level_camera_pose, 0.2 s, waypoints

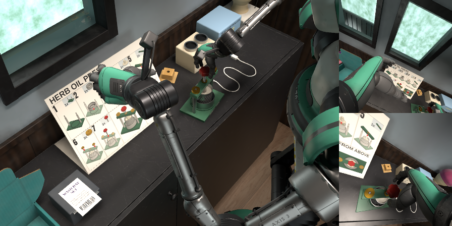R 130 969 1066, 0 100 0, -52 0 86, 55, tips 15 12 124, 24 82 126, 6 82 125, -10 41 61, -21 40 55. L -98 605 662, 15 55 82, 99 -6 -14, 96, tips 15 12 123, 21 -106 124, 4 -106 125, -13 -107 122, -28 -104 102. Base. Camera 1150, 0 75 66, 100 0 0
R532742517500600500448500586055t500500500i500500500m500500500r500500500l500500500 L476651415515555582599494486096t500500500i500500500m500500500r500500500l500500500 B500500500

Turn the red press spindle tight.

R533742517500600500414500551048t501506500i500497500m500497500r500499505l501499504
